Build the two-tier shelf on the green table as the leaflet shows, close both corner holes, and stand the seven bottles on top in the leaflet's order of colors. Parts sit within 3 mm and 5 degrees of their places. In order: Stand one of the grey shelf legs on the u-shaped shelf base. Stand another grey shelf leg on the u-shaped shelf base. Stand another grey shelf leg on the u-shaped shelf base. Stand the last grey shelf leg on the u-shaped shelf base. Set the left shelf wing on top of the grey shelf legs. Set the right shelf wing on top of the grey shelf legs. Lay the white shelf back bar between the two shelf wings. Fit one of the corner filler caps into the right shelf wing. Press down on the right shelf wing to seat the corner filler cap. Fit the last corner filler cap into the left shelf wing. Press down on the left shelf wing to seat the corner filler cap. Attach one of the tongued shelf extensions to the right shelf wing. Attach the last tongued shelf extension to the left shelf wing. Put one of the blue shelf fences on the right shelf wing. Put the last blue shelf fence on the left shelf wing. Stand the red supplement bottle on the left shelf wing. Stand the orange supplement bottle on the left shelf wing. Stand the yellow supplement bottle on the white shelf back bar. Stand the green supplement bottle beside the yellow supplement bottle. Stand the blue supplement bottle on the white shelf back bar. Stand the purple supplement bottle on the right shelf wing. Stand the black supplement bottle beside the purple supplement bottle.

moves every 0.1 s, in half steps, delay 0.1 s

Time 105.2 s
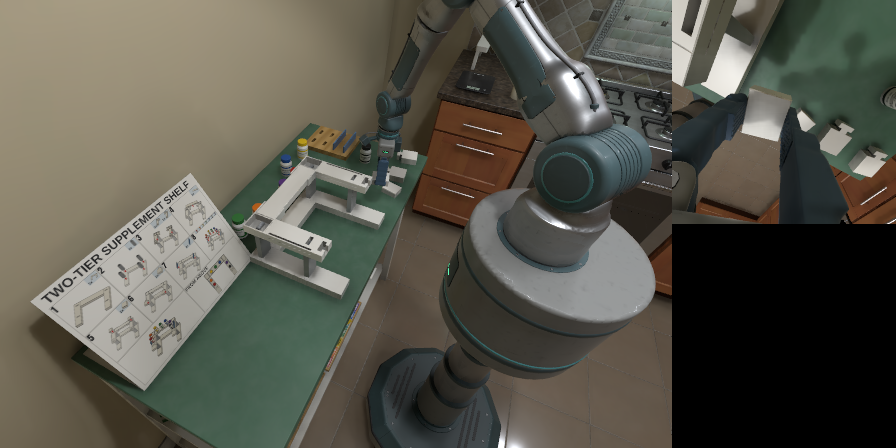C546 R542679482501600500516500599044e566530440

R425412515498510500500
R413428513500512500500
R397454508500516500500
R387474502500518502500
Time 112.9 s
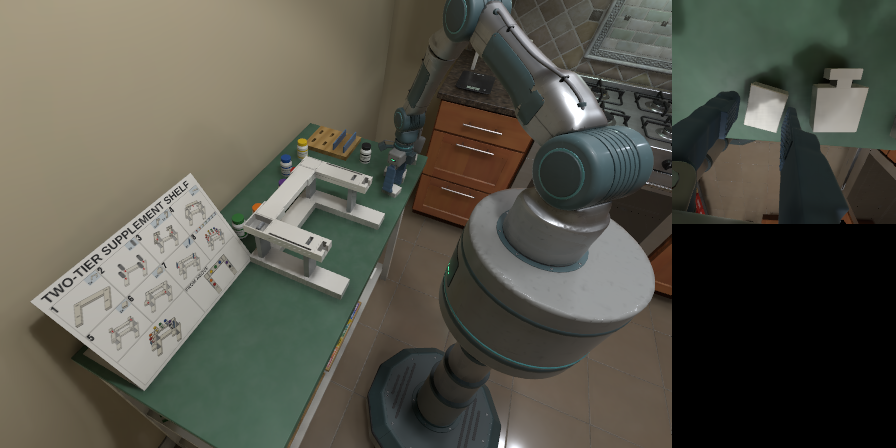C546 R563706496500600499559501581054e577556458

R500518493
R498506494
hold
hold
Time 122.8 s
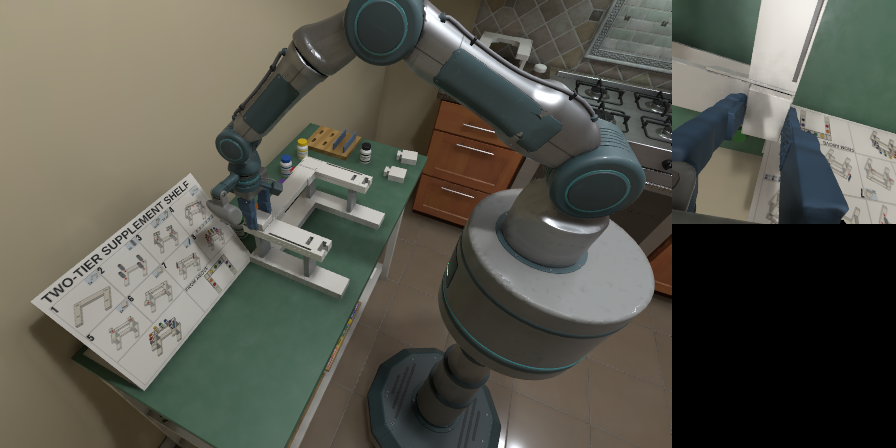C546 R455670405499600500459499409044e522539389

R503500501
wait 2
R503498501500500500510
R503498501500498500509
hold
R503498501500500500500
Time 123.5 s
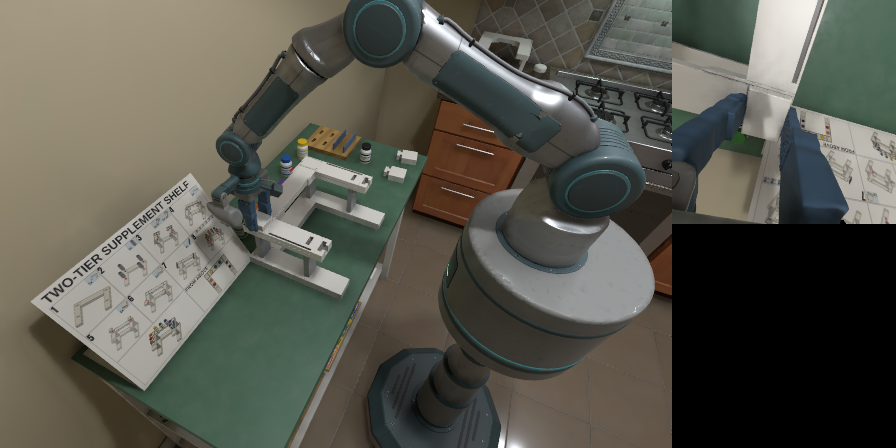C546 R455670405499600500460499408044e522539389

hold
hold
hold
hold
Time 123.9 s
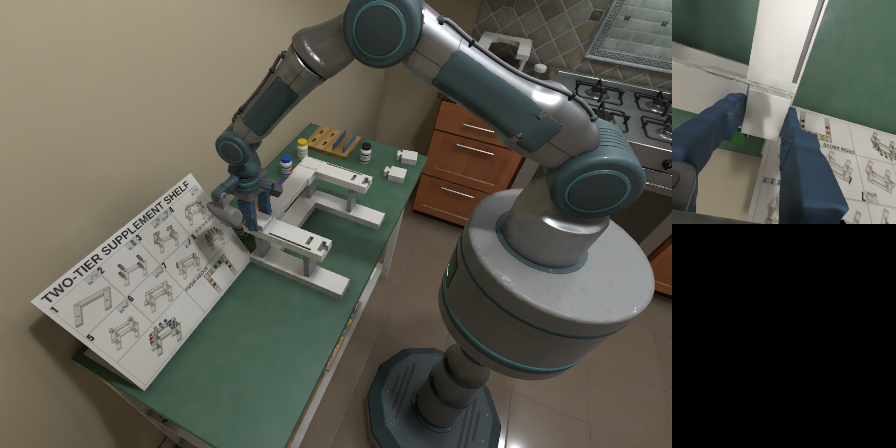C546 R455670405500600500459499409053e521539389

hold
R501494497
R500492496
hold
hold
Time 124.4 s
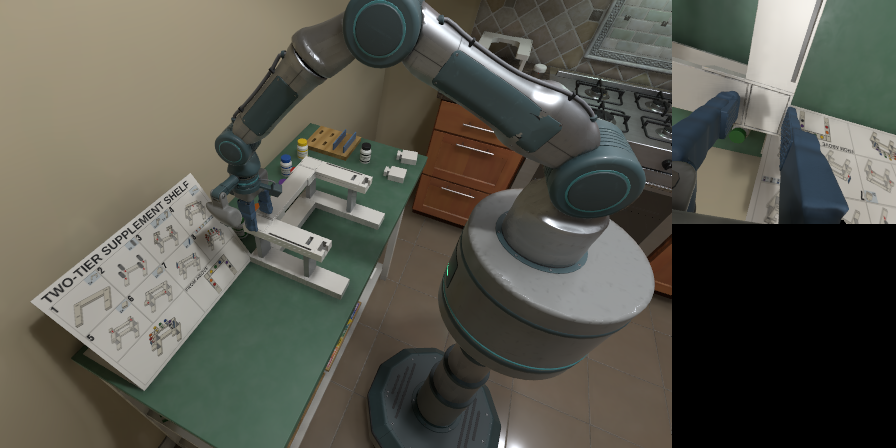C546 R454670405500600500460499409053e522539388

hold
R510472508500500500515
R522452521
R547452547500498500500
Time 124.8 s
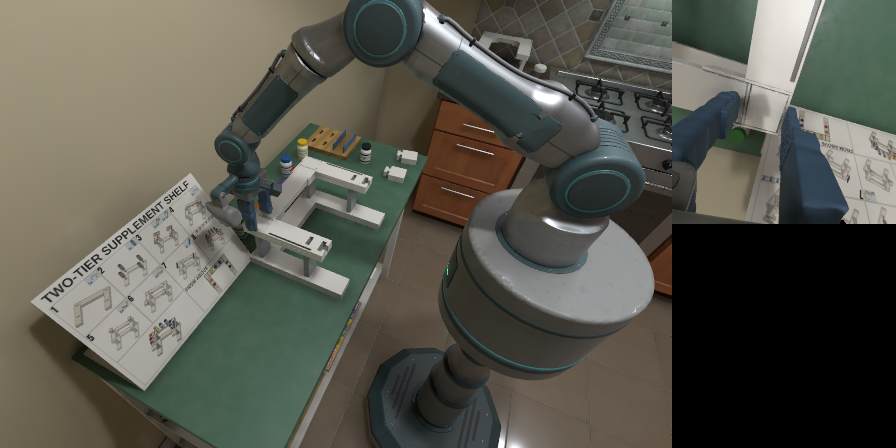C546 R455667406500600500460500409054e524535389

R571474571500496500500
R582490586500496500500
R585496590500496500500
R585498588499496498500
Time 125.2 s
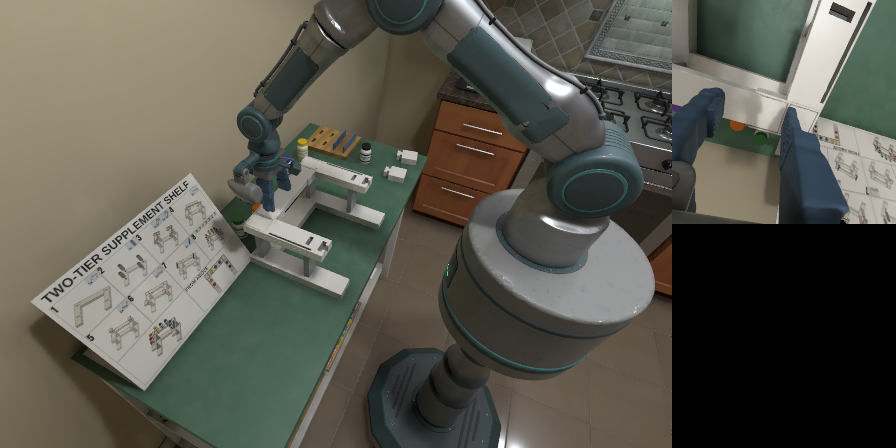C546 R469662420499600500462499408068e532527398

R586498586
R587498586501496497500
R585498587502496499500
R583498585502496499500
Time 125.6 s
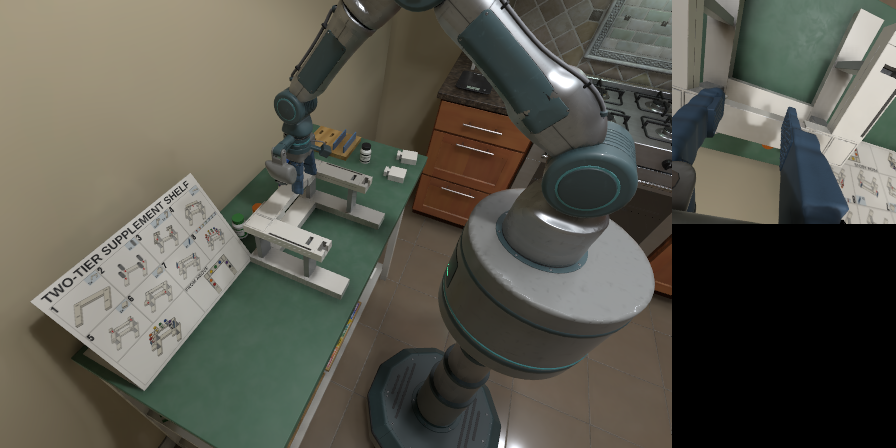C546 R486662438500600499465499406068e540524409

R584498586
R585498583501496497500
R585498584502496499500
R584498584502496499500
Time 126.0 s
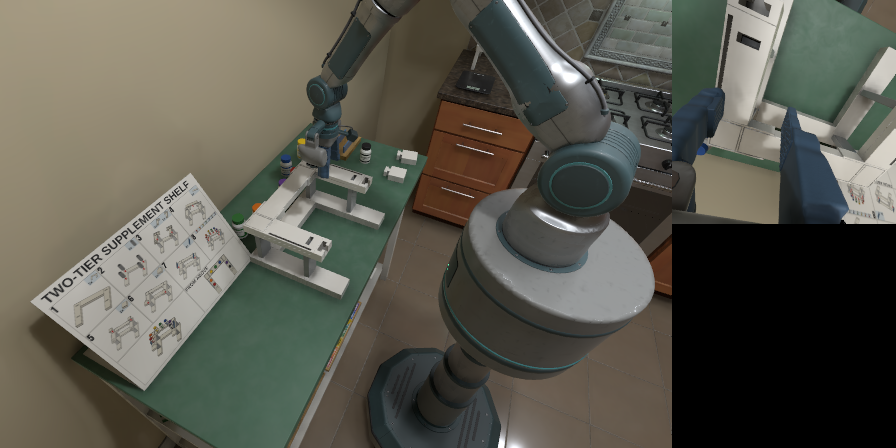C546 R503662456500600499467499406068e550522420

R585496585502496499500
R584498585501496497500
R585504583
R582514583501496497500
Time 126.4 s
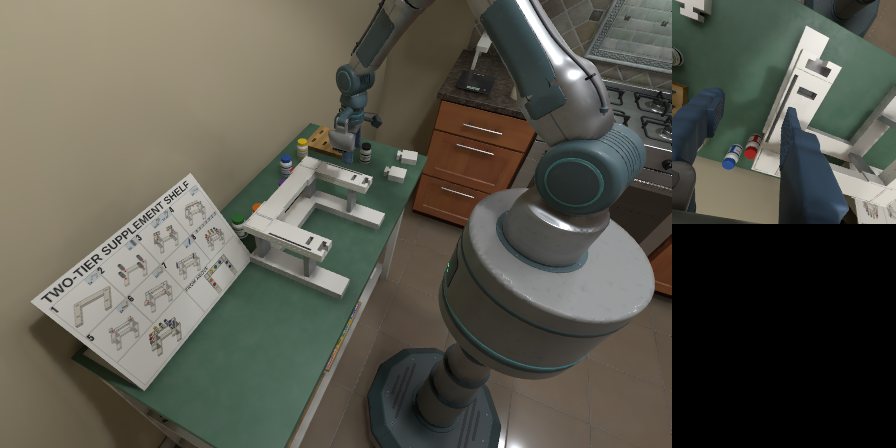C546 R520662473500600499470499405068e559523430

R581524581502496499500
R579532578502496499500
R578536579
R580538578502496499500
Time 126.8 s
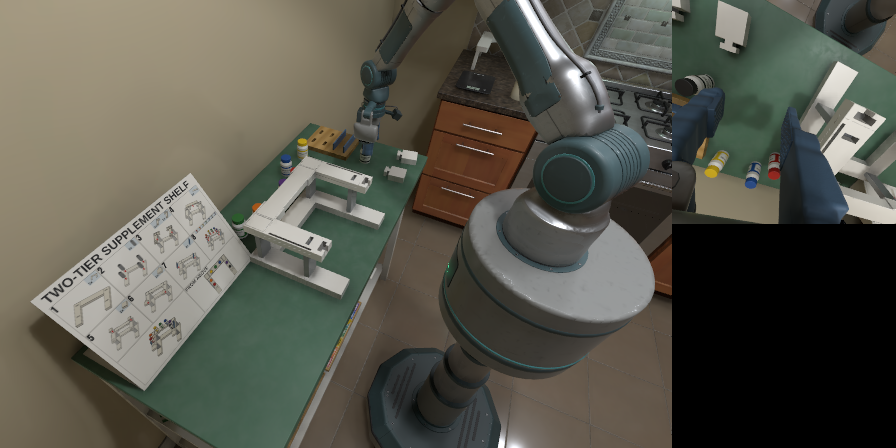C546 R537668491500600499472499404068e568530441

R579538577
R578538577504496499500
R578538578
R579538576501496498500
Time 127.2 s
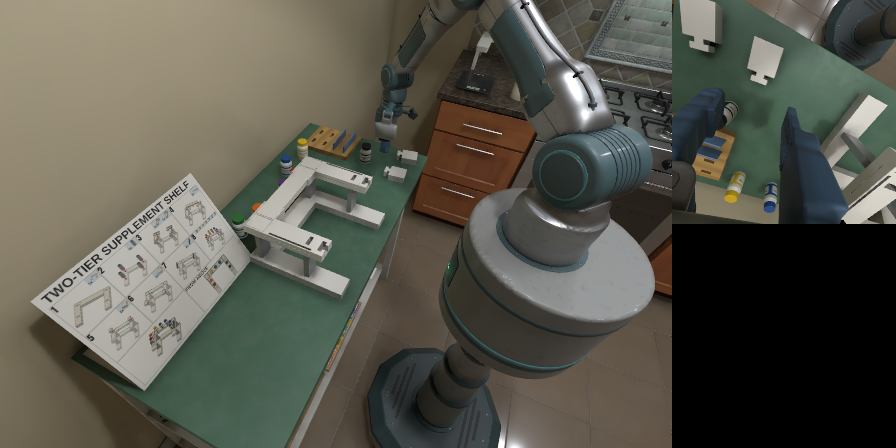C546 R553677507500600499475499403068e577541452

R578538576
R578538577502496500500
R577538576
R570542569504496499500
